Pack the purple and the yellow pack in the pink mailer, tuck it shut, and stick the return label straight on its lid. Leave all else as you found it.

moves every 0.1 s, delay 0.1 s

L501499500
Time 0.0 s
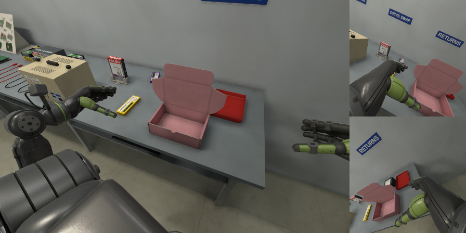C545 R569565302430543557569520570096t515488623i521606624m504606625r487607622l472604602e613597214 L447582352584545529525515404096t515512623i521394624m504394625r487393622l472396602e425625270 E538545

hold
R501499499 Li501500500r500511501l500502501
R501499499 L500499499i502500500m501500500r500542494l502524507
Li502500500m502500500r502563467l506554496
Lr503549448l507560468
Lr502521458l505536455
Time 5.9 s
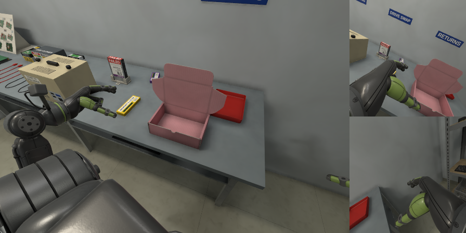C545 R611594294482552583597496523096t515488623i524605624m506606625r490540566l478539559e615587177 L447583351584545529525515404096t515512623i523394624m506394625r490460566l479461559e425625270 E538545

R501502499499501503500
R501500500
hold
hold
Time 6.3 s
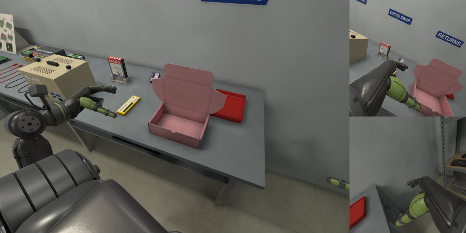C545 R612595293482553583598500522096t515488623i524605624m506606625r490540566l478539559e615587176 L447583351584545529525515404096t515512623i523394624m506394625r490460566l479461559e425625270 E538545

L502500502t500499500i500501500m500501500
L508505507498501500500t500488501i500515501m500512500
L514511514495501501500
L520515520492502501500t500487501i501512500m500512500
L523518523491502501500t500496500m500505500
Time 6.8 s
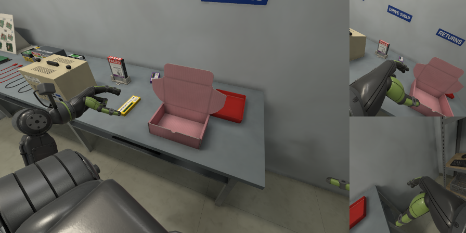C545 R612595293482553583598500522096t515488623i524605624m506606625r490540566l478539559e615587177 L453587357585547524523508403076t515499624i523410625m506406625r490460566l479461559e424625273 E538545

L521516520493501501500t500495500i500502500m500505500
L516512515495501501500t500496500i500502500m500502500r500500499
L509506508497501501500t500490500i499505500m500505499r500500497l500500498
Lt500499500i500499500m501501500r500500499l500501500
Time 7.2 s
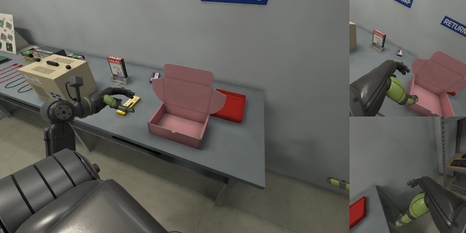C545 R612595293482553583598500522096t515488623i524605624m506606625r490540566l478539559e615587176 L459593363585550518521500402065t515493625i524414625m506411625r490460565l479461559e424624278 E538545

Lt500502500i500498500r500500501l500500501
hold
hold
hold
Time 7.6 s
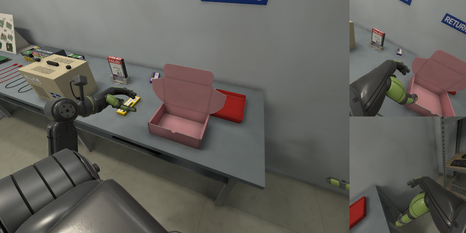C545 R612595293482553583598500522096t515488623i524605624m506606625r490540566l478539559e615587176 L459593363584550519521500402068t515494625i524412625m507411625r490460566l479461560e424624278 E538545

B500503501
B498513504
B496527509
B493540513
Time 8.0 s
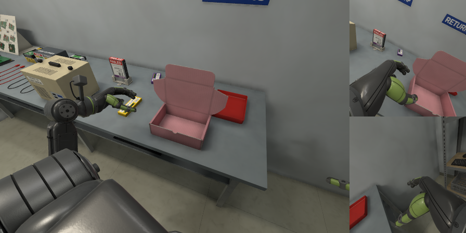C544 R611596294481553583598500522096t515488623i524605624m506606625r490540566l478539559e614587176 L458592364584551519521501402068t515494625i524412625m507411625r490460566l479461560e424624278 E538545

B492549516
B491555518
B491556518
L502498499500500500500 B491552517
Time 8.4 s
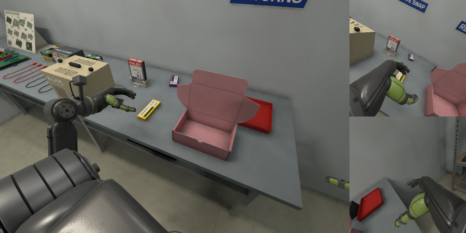C545 R612595293482553583598500522096t515488623i524605624m506606625r490540566l478539559e615587176 L459593363584550519521500402068t515494625i524412625m507411625r490460566l479461560e424624278 E538545

B492545515
L502498498 B494535512
B497522507
B499509503
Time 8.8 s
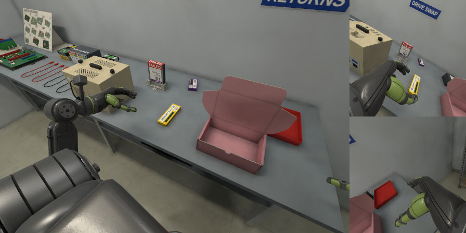C545 R613595293482553583598499522096t515488623i524605624m506606625r490540566l478539559e617587175 L460593363585550519521500402068t515494625i524412625m507411625r490460566l479461560e426624277 E538545

hold
hold
hold
hold
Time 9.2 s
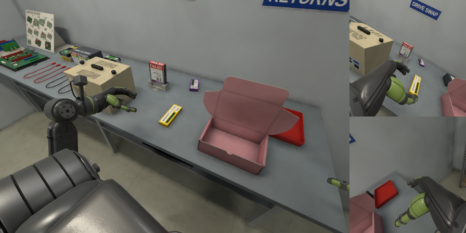C545 R612595293482553583598500522096t515488623i524605624m506606625r490540566l478539559e614587177 L459592363584550519521500402068t515494625i524412625m507411625r490460566l479461560e423624278 E538545

hold
hold
hold
hold
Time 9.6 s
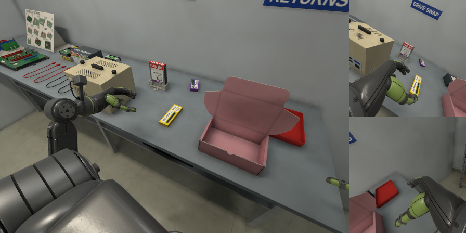C545 R612595293482553583598500522096t515488623i524605624m506606625r490540566l478539559e615587176 L459593363584550519521500402068t515494625i524412625m507411625r490460566l479461560e424624278 E538545

L510507503498493504500
L519515507496485507500
L526520510495480509500e513506502
L530522511494477511500
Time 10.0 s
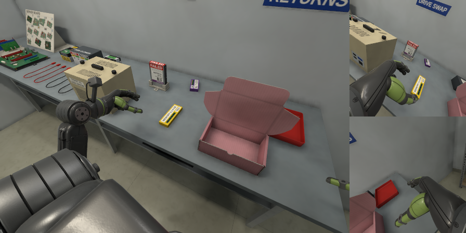C545 R612595293482553583598500522096t515488623i524605624m506606625r490540566l478539559e615587176 L466599366575558531540498408068t515494625i524412625m507411625r490460566l479461560e428626278 E538545

L531523512494475512500
L531523513494475512500
L531524514494474513500
L532524514494474513500
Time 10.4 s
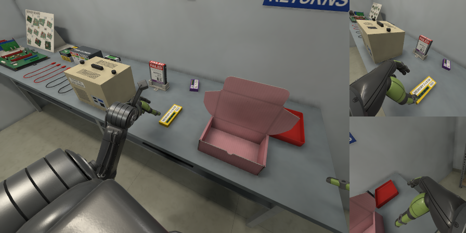C545 R612595293482553583598500522096t515488623i524605624m506606625r490540566l478539559e615587176 L478609373548573548571499430068t515494625i524412625m507411625r490460566l479461560e443629287 E538545

L530521513495476512500
L525517510496481510500e535495521
L515511506497488507500e518495516
Le506497508
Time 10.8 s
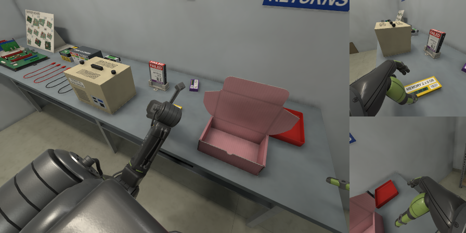C545 R612595293482553583598500522096t515488623i524605624m506606625r490540566l478539559e614587176 L488617377522581553588507452068t515494625i524412625m507411625r490460566l479461560e458628296 E538545

hold
L498499500
hold
L502505503500500500500
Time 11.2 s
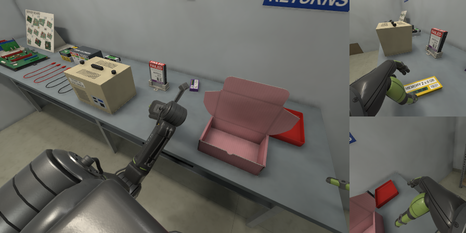C545 R612595293482553583598500522096t515488623i524605624m506606625r490540566l478539559e614587176 L489618378522582553588507453068t515494625i524412625m507411625r490460566l479461560e459628297 E538545

L506514509500499500500
L508518512
L507518513500499499500
L506516512
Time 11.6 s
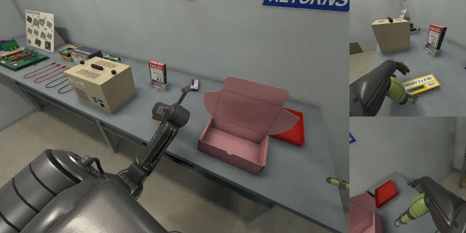C545 R612595293482553583598500522096t515488623i524605624m506606625r490540566l478539559e614587176 L492625382521582553589507454068t515494625i524412625m507411625r490460566l479461560e461628296 E538545

L505513511
L505512511
L505512511
L504508508
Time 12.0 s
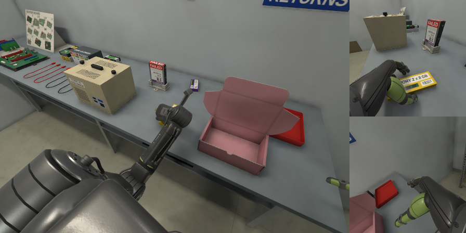C545 R612595293482553583598500522096t515488623i524605624m506606625r490540566l478539559e614587176 L495631388521582554589507454068t515494625i524412625m507411625r490460566l479461560e463628297 E538545

hold
hold
Lt499494500i500508500m500507500
Lt499489500i500512500m500512500
Lt499489500i500512500m500512500
